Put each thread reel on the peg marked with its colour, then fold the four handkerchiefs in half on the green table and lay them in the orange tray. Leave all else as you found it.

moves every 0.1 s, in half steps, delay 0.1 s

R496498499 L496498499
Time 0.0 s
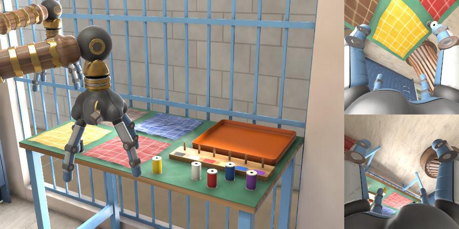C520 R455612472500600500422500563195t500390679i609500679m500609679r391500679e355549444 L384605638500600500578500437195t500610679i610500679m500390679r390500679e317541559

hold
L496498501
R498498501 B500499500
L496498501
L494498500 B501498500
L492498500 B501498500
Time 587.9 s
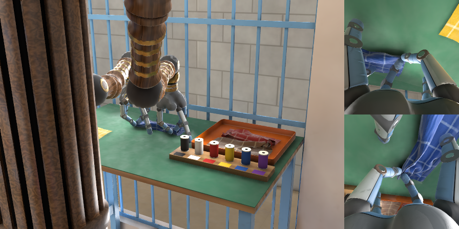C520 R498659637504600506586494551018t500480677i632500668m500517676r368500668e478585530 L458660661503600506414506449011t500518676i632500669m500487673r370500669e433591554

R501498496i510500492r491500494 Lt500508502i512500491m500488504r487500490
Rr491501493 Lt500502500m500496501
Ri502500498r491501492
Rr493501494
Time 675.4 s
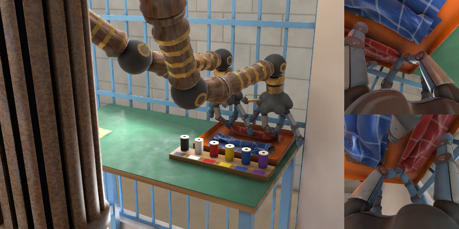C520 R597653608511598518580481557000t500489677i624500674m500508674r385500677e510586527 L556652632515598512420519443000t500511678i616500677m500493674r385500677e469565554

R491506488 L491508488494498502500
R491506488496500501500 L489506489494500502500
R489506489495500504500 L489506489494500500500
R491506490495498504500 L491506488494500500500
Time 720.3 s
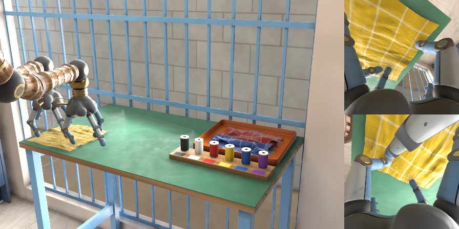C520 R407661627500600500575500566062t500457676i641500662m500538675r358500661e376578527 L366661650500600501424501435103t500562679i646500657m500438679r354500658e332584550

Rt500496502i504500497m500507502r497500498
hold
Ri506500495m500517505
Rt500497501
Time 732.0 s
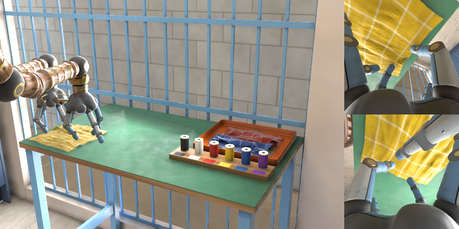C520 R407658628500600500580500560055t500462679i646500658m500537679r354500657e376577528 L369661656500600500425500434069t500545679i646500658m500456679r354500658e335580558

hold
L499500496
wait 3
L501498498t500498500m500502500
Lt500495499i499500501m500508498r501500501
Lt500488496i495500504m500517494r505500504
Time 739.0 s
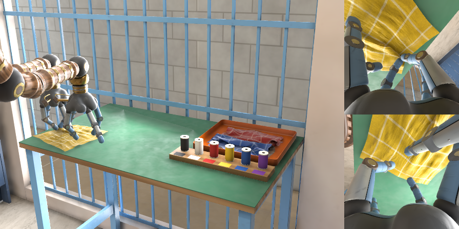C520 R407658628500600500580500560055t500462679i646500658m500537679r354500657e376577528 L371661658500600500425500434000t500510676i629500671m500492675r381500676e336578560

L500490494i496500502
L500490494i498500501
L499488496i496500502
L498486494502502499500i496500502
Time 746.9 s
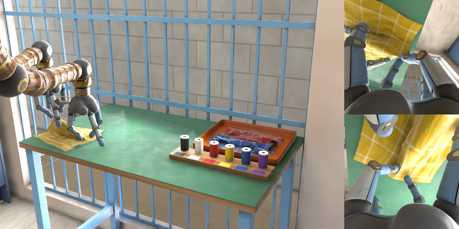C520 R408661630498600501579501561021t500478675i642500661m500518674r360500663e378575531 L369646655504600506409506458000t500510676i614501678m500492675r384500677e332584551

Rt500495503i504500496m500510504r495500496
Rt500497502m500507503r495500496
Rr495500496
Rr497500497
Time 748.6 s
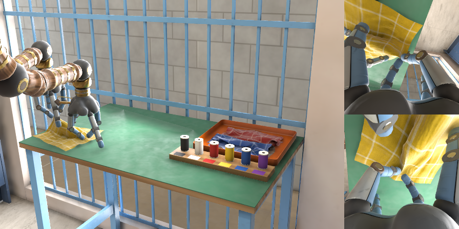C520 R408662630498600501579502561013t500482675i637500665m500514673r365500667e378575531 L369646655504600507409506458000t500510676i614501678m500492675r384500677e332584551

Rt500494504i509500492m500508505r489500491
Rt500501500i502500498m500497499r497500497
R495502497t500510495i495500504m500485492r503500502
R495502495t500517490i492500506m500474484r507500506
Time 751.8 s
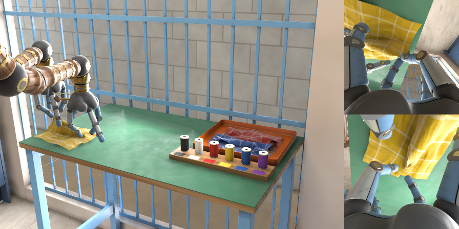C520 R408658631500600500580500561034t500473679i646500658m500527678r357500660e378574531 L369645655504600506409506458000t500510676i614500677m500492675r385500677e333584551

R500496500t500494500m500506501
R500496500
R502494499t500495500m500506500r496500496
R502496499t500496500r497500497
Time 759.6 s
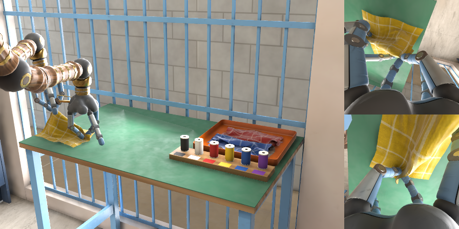C520 R406661632496600498578505563006t500486676i644500659m500511675r357500660e380572534 L369638655518598491410513458000t500511676i615507677m500492675r385500677e335579559

Rt500514492i492500506m500481487r507500506
Rt500497502i505500496m500503502r491500492
Rt500504498i503500498m500492496r491500493
Rt500512492i495500504m500481487r498500498
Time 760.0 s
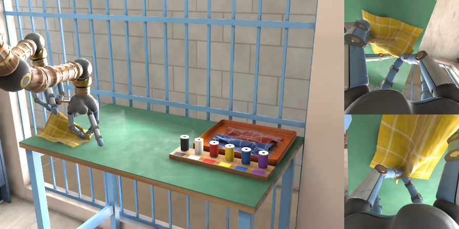C520 R406661632496600498578505563000t500489675i641500662m500508674r362500664e380572534 L369638655518598491410513458000t500511676i615507677m500492675r385500677e335579559

Rt500516490i492500506m500477483r508500506
Rt500516489i492500506m500477482r508500506
Ri492500505m500476482r508500506
Ri492500505r508500505
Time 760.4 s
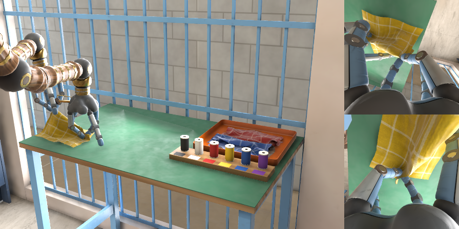C520 R406661632496600498578505563000t500489675i633500668m500508673r366500667e380572534 L369638655518598491410513458000t500511676i615507677m500492675r385500677e335579559

Ri493500504r508500505
Ri493500504r506500504
Ri494500503r506500503
Ri495500503r504500502
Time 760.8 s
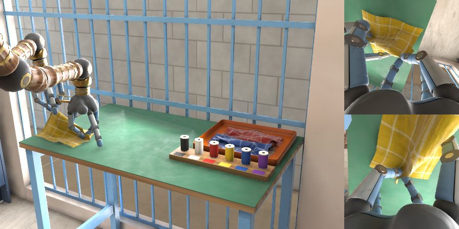C520 R406661632496600498578505563000t500489674i624500674m500508674r374500673e380572534 L369638655518598491410513458000t500511676i615507677m500492675r385500677e335579559

Ri496500502
Ri496500501r503500501
Ri498500501
Ri497500501r504500501
R496498495r504500502
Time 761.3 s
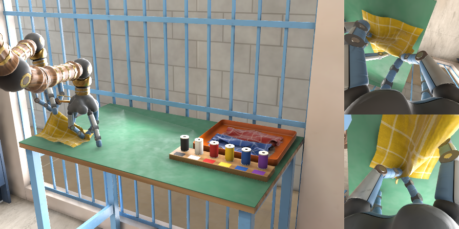C520 R406661632496600498578505563000t500489674i618500676m500508674r381500676e380572534 L369638655518598491410513458000t500511676i615507677m500492675r385500677e335579559

R496496495506496490500 L504494501
R496492495508496490500 L504492501499492502500
R496488495508496490500 L504492501501492502500
R496484495508496490500 L504494501501492502500
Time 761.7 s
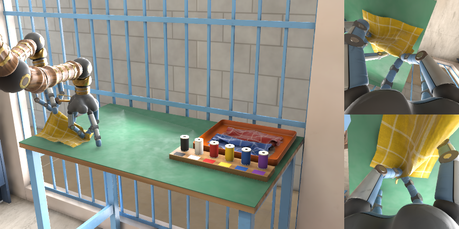C520 R406660632496600499578504562000t500489674i615500677m500508674r384500677e379573533 L369637655519598491411513457000t500511676i617507676m500492675r385500677e335579559

R497482497508496490500 L505496503
R497478497508496490500 L507496502501490504500
R497476497509496489500 L507496502504490505500
R498474499512496491500 L507498502505490505500
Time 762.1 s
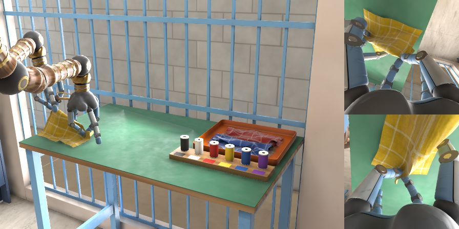C520 R408656631499600500580501560000t500489674i615500677m500508674r384500677e378574531 L370635655520598492411515457000t500511676i621508674m500492675r385500677e335579559

R496470499512496491500 L507498504505488505500i495492503
R498468499512496491500 L507496504504488507500
R500470500512496491500 L509492504504488507500e516490500
R502472501511496489500 L511492503505490505500e516490498
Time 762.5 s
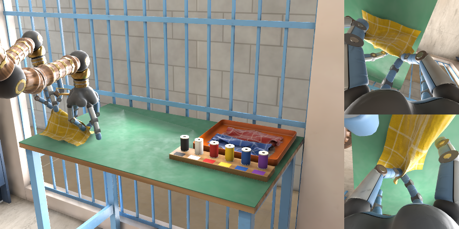C520 R408651632500600505580497559000t500489674i615500677m500508674r384500677e376577528 L370635657520598496412516455000t500511676i615504677m500492675r385500677e335579558

R505470503509498487500 L509490502505492505500
R507468504508502490500 L505490503505494505500t500483489i500499500m500525482
R509468504506502492500 L503490503507494502500t500488493i498500501m500517489r502500501
R511468503507502494500 L503490503506496500500t500494496i497500502m500510494r503500501
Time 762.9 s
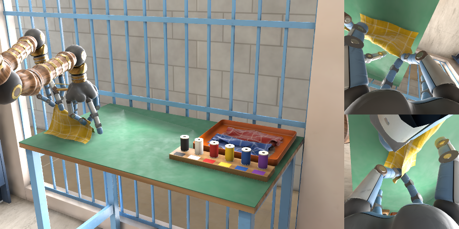C520 R410645633506599511580489559000t500489674i615500677m500508674r384500677e374579525 L372633658518598500414516452000t500511676i615500677m500492675r385500677e337579556

R509470504507502496500 L503490503504496501500i498500501r501500500
R509470504505502496500 L505490503506496500500t500493496i501500500
R510472506505502496500 L507490504506498500500r498500499
R510474506507502496500 L505488505506498500500
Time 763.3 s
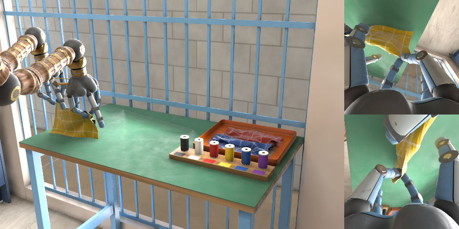C520 R412638635509598515581484557000t500489674i615500677m500508674r384500677e374580525 L372631660518598505415518450000t500511676i614500678m500492675r386500678e337579555

R508476506507502496500 L506486507508498498500
R508478508505502496500 L506486507508498498500
R509478510505502496500 L506486509508498498500
R509478510506502498500e495490512 L506486509508498498500r499500500
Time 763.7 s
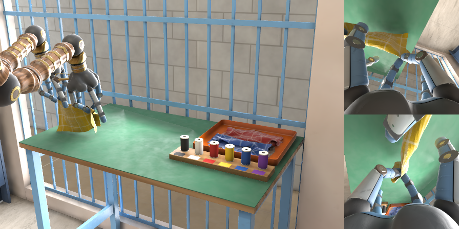C520 R414633638512597520581479555000t500489674i615500677m500508673r384500677e374580525 L374629662519598511416521450000t500511677i615500678m500492675r385500677e337580554

R509478510506502498500 L506486507508498498500
R507478511505502496500 L506484509508498498500
R508478508505502496500 L506486509508498500500
R508482508505502496500 L508488506506498500500
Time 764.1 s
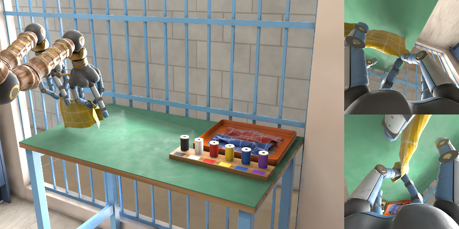C520 R416629640514596523581475553000t500490674i615500677m500507673r384500677e373579526 L375626665520597516417525450000t500511677i615500678m500492675r384500677e337580553

R508484506505502496500 L505490505506498498500
R505488503 L503492503506498498500
R502492501502500499500 L502494499
R502494499502500499500
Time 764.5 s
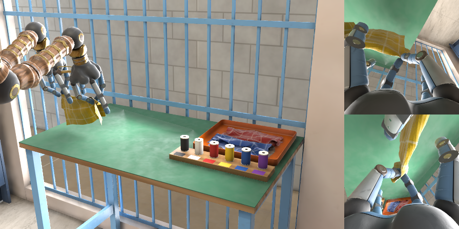C520 R418626642516595526581472551000t500490674i615500677m500507673r384500677e373578526 L377624666520596521418528450000t500511677i615500678m500492675r384500677e337580553

L499496498
hold
hold
hold
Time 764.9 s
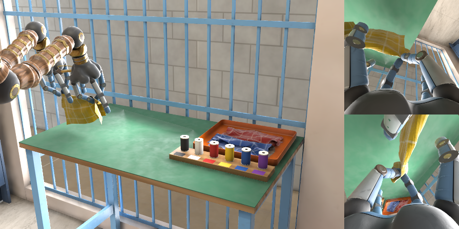C520 R418626642516595526581472551000t500490674i615500677m500507673r384500677e373578526 L377624666520596521418528450000t500511677i615500678m500492675r384500677e337580553

hold
hold
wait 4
R503500497 L503500497
R506502498 L508500498
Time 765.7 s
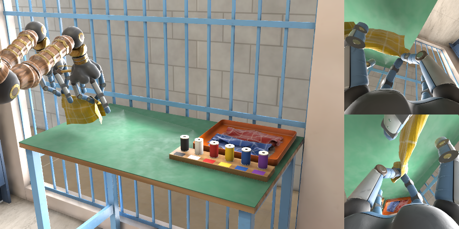C520 R418626642516595526581472551000t500490674i615500677m500507673r384500677e373578526 L377624666520596521418528450000t500511677i615500678m500492675r384500677e337580553

R511504501 L510500497
R515504502 L514500498
R519506501 L518502497
R523508500 L520502499502498501500
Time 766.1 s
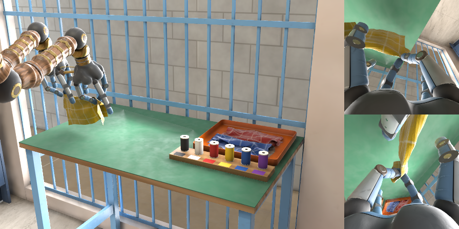C520 R421627643516595526581472551000t500490674i615500677m500507673r384500677e375578527 L380625666520596520418528450000t500511677i615500678m500492675r384500677e338579553

R525510501 L520504499
R523510502 L520504497
R517510502 L517506495
R514510498 L513506494
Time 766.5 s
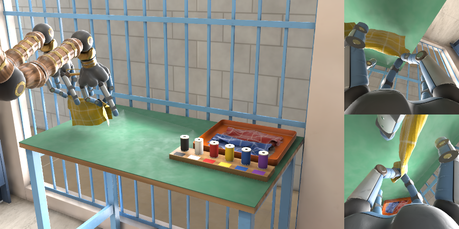C520 R426630644516595526581472551000t500490674i615500677m500507673r384500677e377577529 L384626667519596522418527449000t500511677i615500678m500492675r384500677e340578553

R509512495501500502500 L507510494
R502514493499500502500 L502512491
R497516490 L495514489499500502500
R493516489498500501500 L493516489
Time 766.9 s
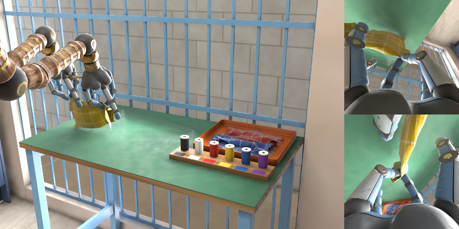C520 R427634643515596525582474551000t500490674i615500677m500507673r384500677e378577528 L385630665518596521418526449000t500511677i615500678m500492675r384500677e339579552

R490518486 L491518488496500501500
R489518484496500501500 L490518486496500501500e502498499
R489518484 L489518484497500503500
R488516485497500503500 L489518482
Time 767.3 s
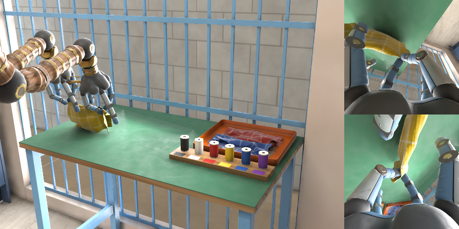C520 R425638641514596523582475552000t500490674i615500677m500507673r384500677e377579526 L383634663517597519418524448000t500511677i615500678m500492675r384500677e338580551

R487516483497500503500 L485520481497500503500
R487516483497500503500 L484520479
R487518481497500503500 L486520479496500501500
R487516481497500503500 L486520479494500502500
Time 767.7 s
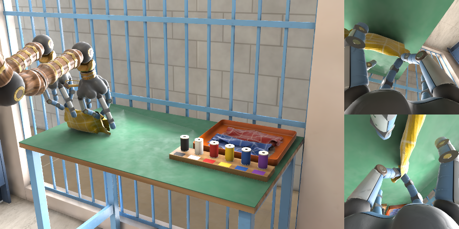C520 R422643636512597520582479553000t500490674i615500677m500507673r384500677e377580524 L379639658515598516417521448000t500511677i615500678m500492675r384500677e335583548

R487516481497500503500 L484520479495500504500
R485516481494500502500 L485520481497500503500
R485516481494500502500 L487520481497500503500
R487516481497500503500 L486520479497500503500
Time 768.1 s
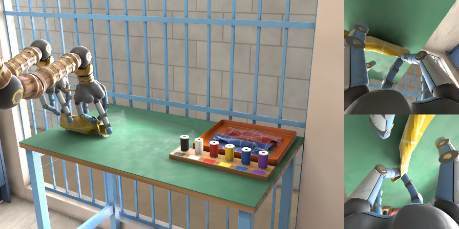C520 R418647633510598517583482553000t500490674i615500677m500507673r384500677e376582522 L376644654513598513417518447000t500511677i615500678m500492675r384500677e333585547

R487518481497500503500 L484520479496500501500
R487518481497500503500 L485520481496500501500
R487514483497500503500 L487520481495500504500
R487514483497500503500 L487518481
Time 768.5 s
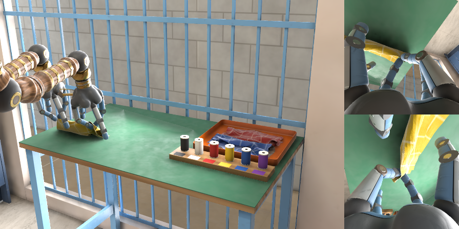C520 R416651629509599515583485554000t500490674i615500677m500507673r384500677e375583520 L373649650511599510417515447000t500511677i615500678m500492675r384500677e330587545

R487512481496500501500 L487516481496500501500
R487512481496500501500 L485514481496500501500
R487510483497500503500 L485510481497500503500
R489508482497500503500 L487510481497500503500
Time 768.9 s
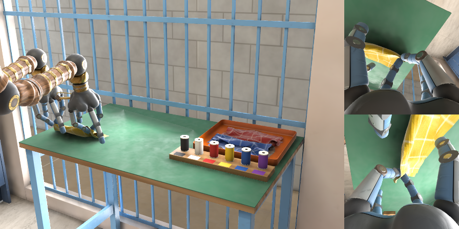C520 R413654626507599512583488554000t500490674i615500677m500507673r384500677e375585518 L370652646510599507417512446000t500511677i615500678m500492675r384500677e327589543

R489508482497500503500 L488510480497500503500e500502494
R487508483 L487510481e500502494
R487508483496500501500 L487510483496500501500
R487508481496500501500 L487512481496500501500
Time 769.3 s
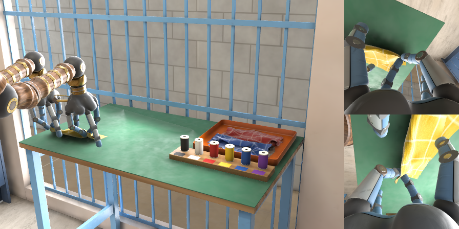C520 R410656622506599509583490554000t500490674i615500677m500507673r384500677e374586516 L367655642509600504417510446000t500511677i615500678m500492675r384500677e326591541

R487508481497500503500 L487512481497500503500
R489508482497500503500 L487510481497500503500
R490506486 L489506484
R491506488498500501500 L492506488498500501500
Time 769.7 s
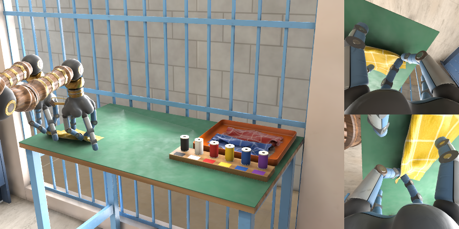C520 R407658619504600507583492555000t500490674i615500677m500507673r384500677e373588513 L364658639507600503416508446000t500511677i615500678m500492675r384500677e323592539

R493504489 L493506489
R495502491499500502500 L494504491498500501500
hold
hold
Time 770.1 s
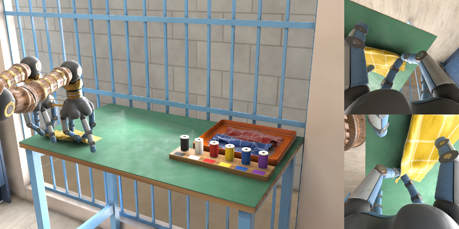C520 R406659617503600506584494555000t500490674i615500677m500507673r384500677e373588513 L363659638507600501416507446000t500511677i615500678m500492675r384500677e322593538

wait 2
Lt500495497i503500498m500508495r497500499
Lt500503499i515500492m500497499r486500492
Lt500512502i521500488m500486503r483500490
Lt500515503i521500487m500482504r479500487
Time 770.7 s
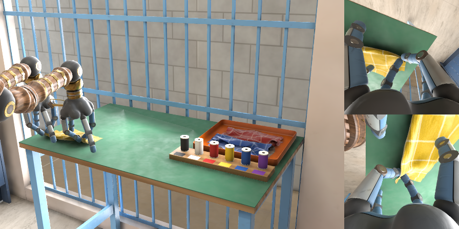C520 R406659617503600506584494555000t500490674i615500677m500507673r384500677e373588513 L363659638507600501416506446007t500515676i628500671m500489675r373500671e322593538

Li516500489m500485504r481500486
Li511500491
hold
Li503500497r495500496
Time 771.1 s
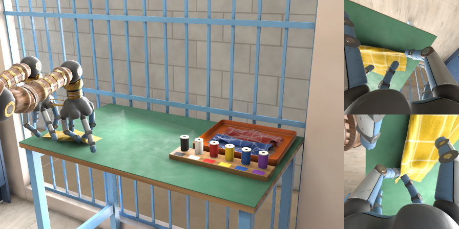C520 R406659617503600506584494555000t500490674i615500677m500507673r384500677e373588513 L363659638507600501416506446033t500526679i643500660m500474679r359500662e322593538

Li504500496r495500496
L499498496
Lr497500497
L499498496
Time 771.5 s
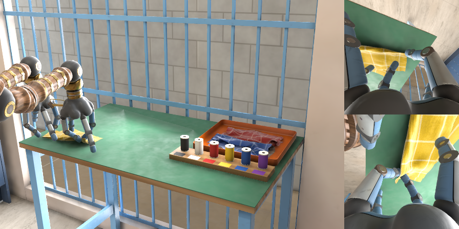C520 R406659617503600506584494555000t500490674i615500677m500507673r384500677e373588513 L363659637507600501416506446033t500527679i643500660m500474679r355500658e322593538

L499496496
L499494496
L499490498
L501486498
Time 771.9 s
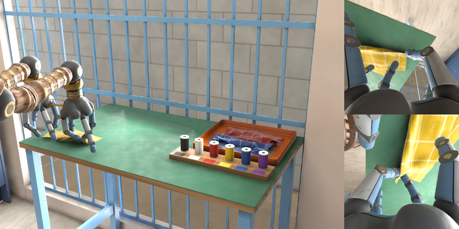C520 R406659617503600506584494555000t500490674i615500677m500507673r384500677e373588513 L363658637507600501416507446033t500527679i643500660m500474679r354500657e322593538

L502484499
L502484501501500502500
L501482504
L502482506501500502500
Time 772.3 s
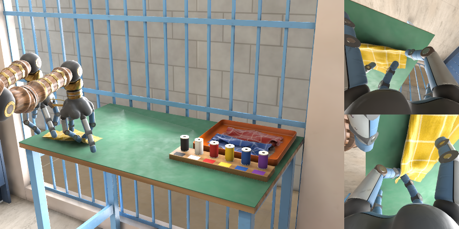C520 R406659617503600506584494555000t500490674i615500677m500507673r384500677e373588513 L363654638506600502416506446033t500527679i643500660m500474679r354500657e323592539

L502486506
L501488504501500502500
hold
hold
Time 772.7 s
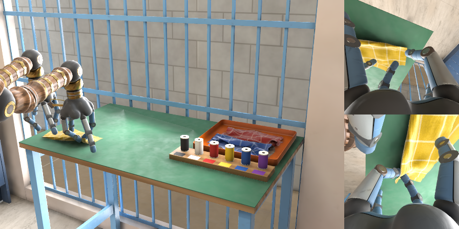C520 R406659617503600506584494555000t500490674i615500677m500507673r384500677e373588513 L363652639505600502416505446033t500527679i643500660m500474679r354500657e325591540

hold
L500498500498504501500
L501500504499510502500
L504504505499514502500
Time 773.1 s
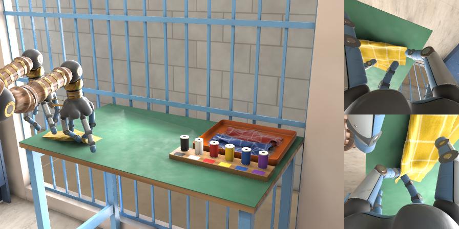C520 R406659617503600506584494555000t500490674i615500677m500507673r384500677e373588513 L363652640504600501414504449033t500527679i643500660m500474679r354500657e325591541

L502506508497518503500
L502504508497520503500
L502504508499518502500
L502504508499518502500
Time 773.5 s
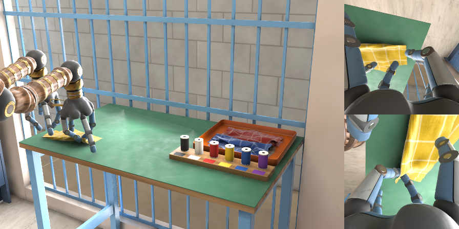C520 R406659617503600506584494555000t500490674i615500677m500507673r384500677e373588513 L364654642502600498408501461033t500527679i643500660m500474679r354500657e327589545

L500504508497520503500
L502504506497520503500
L502504508499518502500
L504504507499518502500
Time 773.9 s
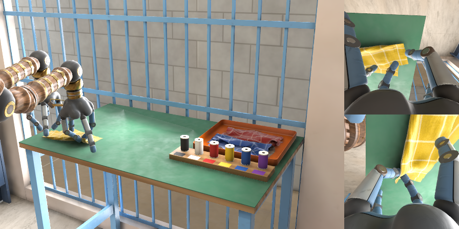C520 R406659617503600506584494555000t500490674i615500677m500507673r384500677e373588513 L364655644499600495403498476033t500527679i643500660m500474679r354500657e328587549

L502506508497518503500
L502506506499516502500
L501506502501510502500
L500508500
